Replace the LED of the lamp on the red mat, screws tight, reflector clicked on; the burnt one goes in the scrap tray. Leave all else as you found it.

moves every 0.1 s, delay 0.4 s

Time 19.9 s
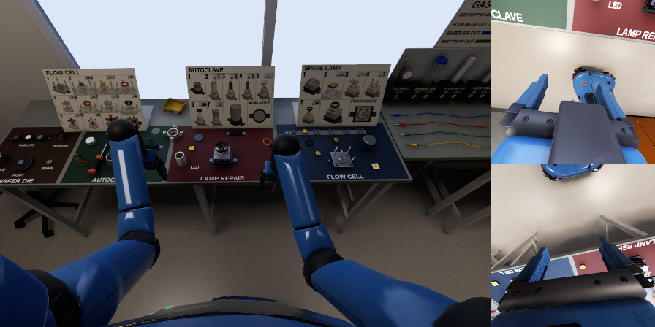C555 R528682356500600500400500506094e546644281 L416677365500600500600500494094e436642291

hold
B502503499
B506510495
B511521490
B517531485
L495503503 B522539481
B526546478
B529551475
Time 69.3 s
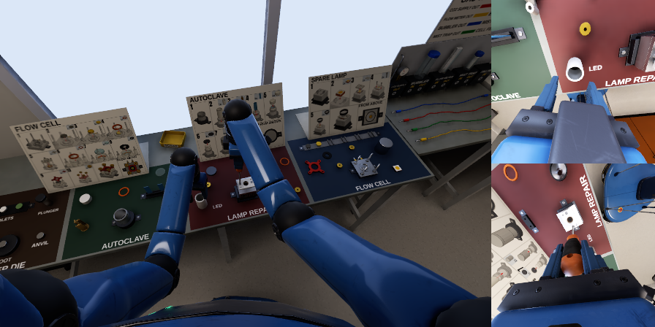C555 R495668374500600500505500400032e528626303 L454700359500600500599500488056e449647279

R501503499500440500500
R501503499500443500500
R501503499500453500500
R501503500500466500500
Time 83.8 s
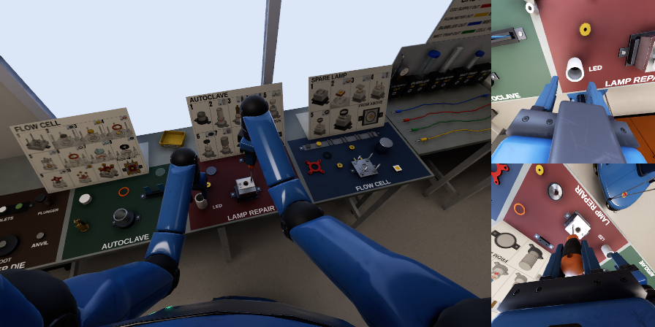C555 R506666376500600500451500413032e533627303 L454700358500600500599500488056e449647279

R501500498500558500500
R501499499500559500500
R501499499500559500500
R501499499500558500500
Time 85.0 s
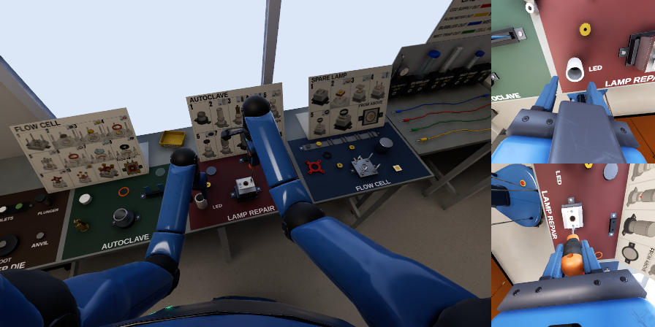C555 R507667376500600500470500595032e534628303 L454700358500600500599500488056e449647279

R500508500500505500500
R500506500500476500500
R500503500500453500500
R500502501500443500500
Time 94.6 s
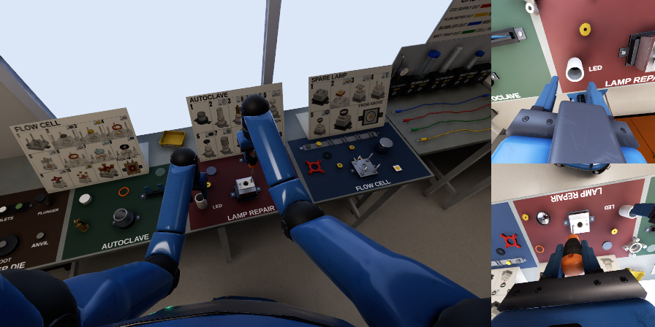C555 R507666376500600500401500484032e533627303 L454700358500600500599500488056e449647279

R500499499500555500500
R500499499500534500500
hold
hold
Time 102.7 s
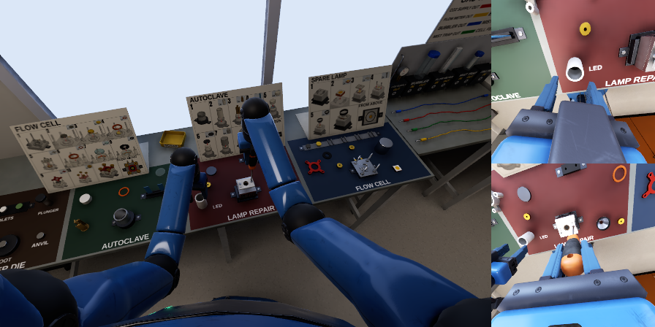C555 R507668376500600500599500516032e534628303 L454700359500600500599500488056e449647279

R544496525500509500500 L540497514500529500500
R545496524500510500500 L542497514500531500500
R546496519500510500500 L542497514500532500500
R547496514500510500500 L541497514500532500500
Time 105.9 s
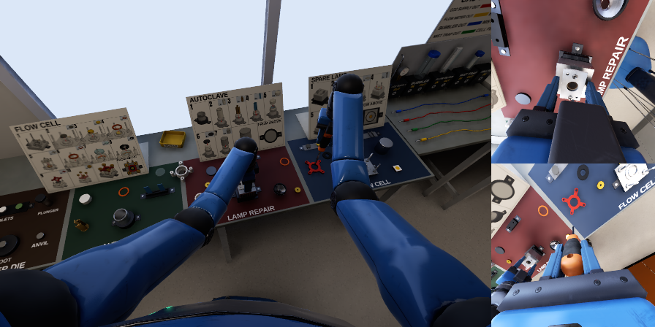C555 R571660390500600500596500470032e562621313 L501707374500600500523500403048e469633302

hold
L500499499500500500496
hold
hold
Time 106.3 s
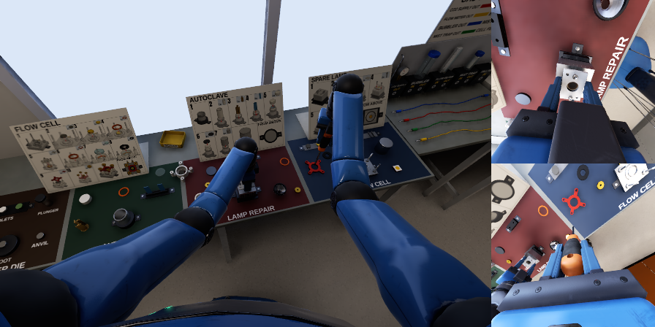C555 R571660390500600500596500470032e562621313 L501707374500600500523500403042e469633302

L500500500
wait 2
L499498500
L499496500
L500495499
L500496499
hold
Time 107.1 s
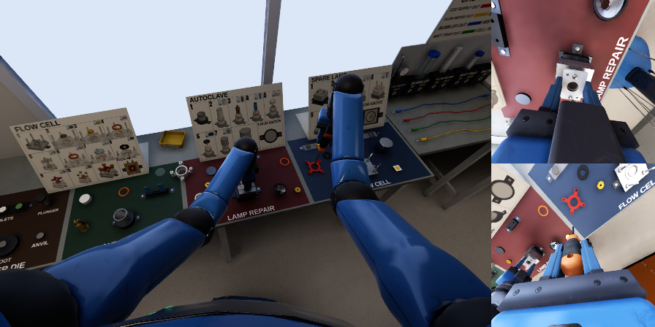C555 R571660390500600500596500470032e562621313 L501707374500600500523500403042e469633302

L500499500
hold
hold
L500492499
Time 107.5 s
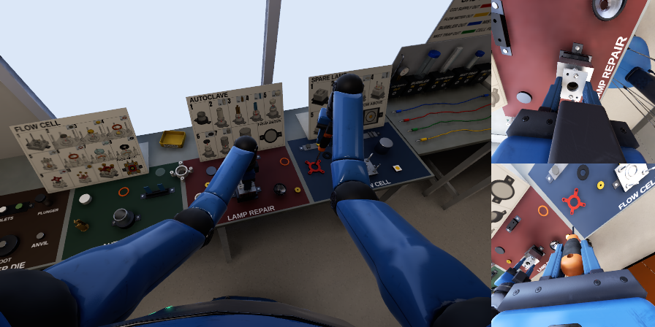C555 R571660390500600500596500470032e562621313 L501705374500600500523500403042e469633302

L498485499
L489483495
L478485490
L466490484
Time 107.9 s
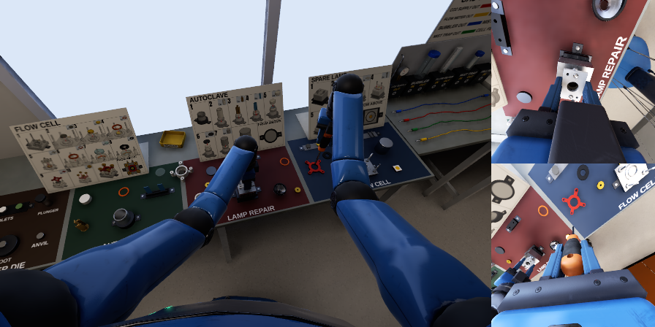C555 R571660390500600500596500470032e562621313 L501705374500600500523500403042e469633302

L457497481
L454505480
L459513481
L472525487
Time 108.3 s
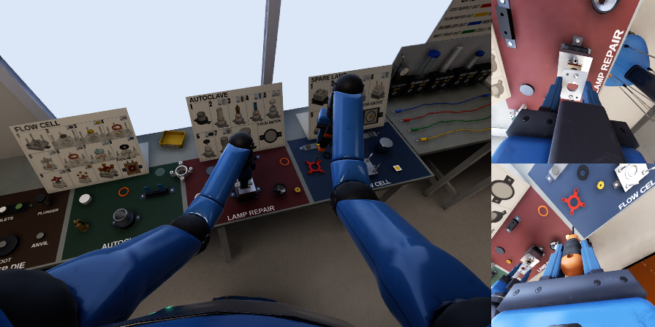C555 R571660390500600500596500470032e562621313 L496698372500600500523500403042e465637298

L486536493
L495540497
L499537499
L500527500
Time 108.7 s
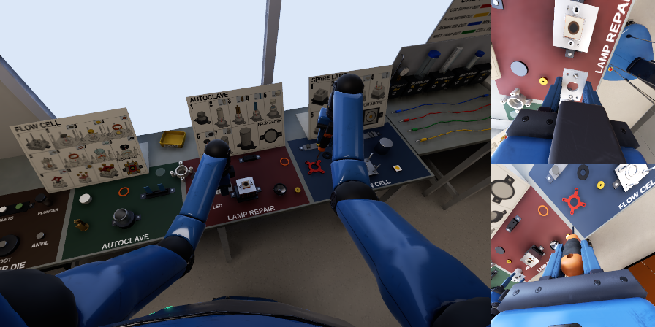C555 R571660390500600500596500470032e562621313 L477700364501600500523500403042e456644287

L500518500
L500512500
L500508500
L500507500
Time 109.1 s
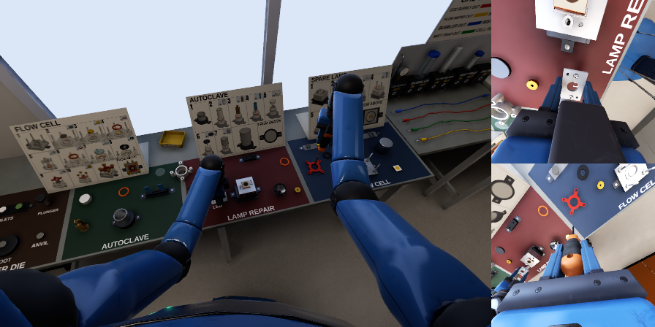C555 R571660390500600500596500470032e562621313 L473717362500600500523500403042e455645286

L500506499500500500512
L500503500
L500501500
hold
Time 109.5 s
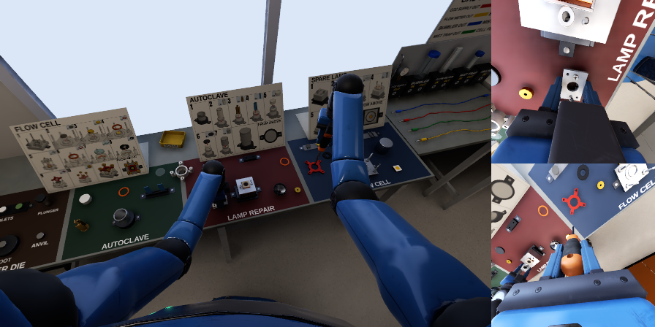C555 R571660390500600500596500470032e562621313 L473723362500600500523500403042e455644287

hold
L500500499
hold
hold
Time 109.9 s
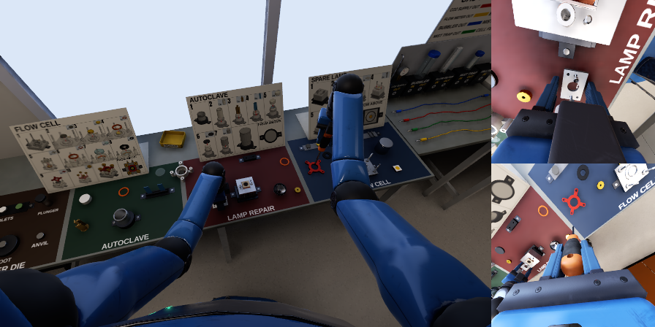C555 R571660390500600500596500470032e562621313 L473725362500600500523500403054e455644288

L500492499
L500482499
L500469500
L501459501500500500497
L509456504
L519460508
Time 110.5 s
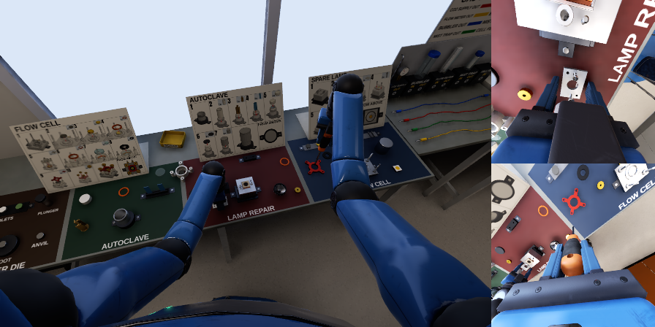C555 R571660390500600500596500470032e562621313 L473723362500600500523500403054e455644287

L531473514499500500497
L541487519
L543496519500500500496
L540499517
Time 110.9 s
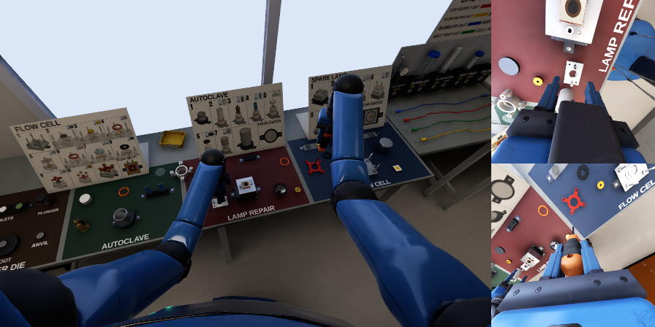C555 R571660390500600500596500470032e562621313 L476705364500600501523501403051e455645286

L530500513
L519499508
L509499503
hold
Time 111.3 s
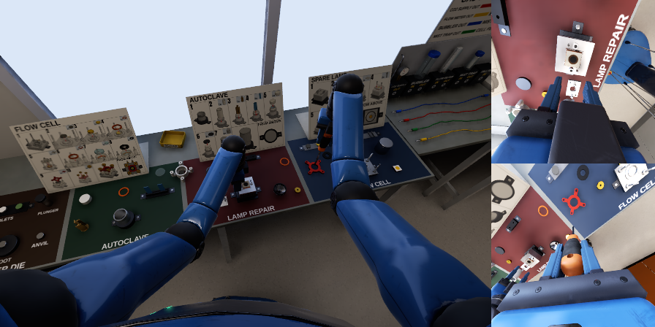C555 R571660390500600500596500470032e562621313 L493700371500600500523500403044e463639295

hold
hold
hold
hold
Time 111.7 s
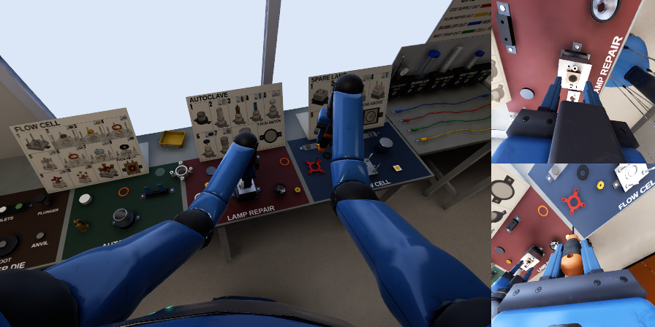C555 R571660390500600500596500470032e562621313 L501700374500600500523500403044e468634301

L500507500
L500515500
L500517500
L500516500
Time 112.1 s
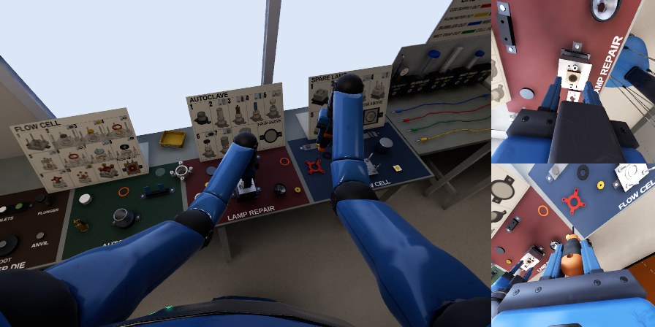C555 R571660390500600500596500470032e562621313 L501700374500600500523500403044e468634301

L500509500500499500500
L500502500
L500499500500500500500
L500499500500500500496
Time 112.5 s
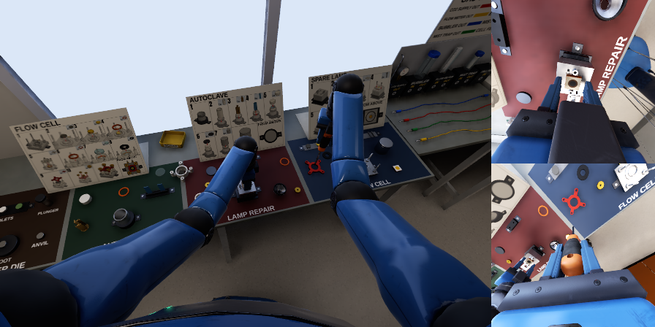C555 R571660390500600500596500470032e562621313 L501707374500600500523500403044e469633302

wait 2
L500500499
hold
L500500500500500500496
L500499500
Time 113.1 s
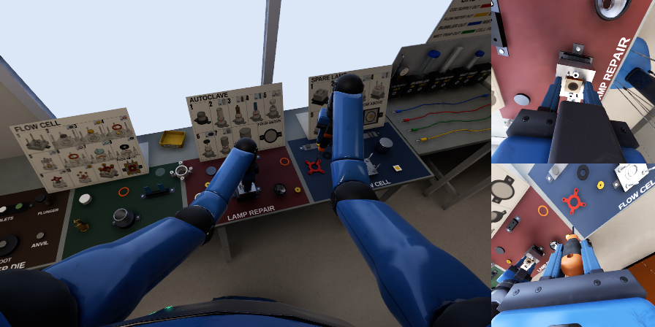C555 R571660390500600500596500470032e562621313 L501708374500600500524500403044e469632303

L500499500500500500496
hold
L500500500500500500496
hold
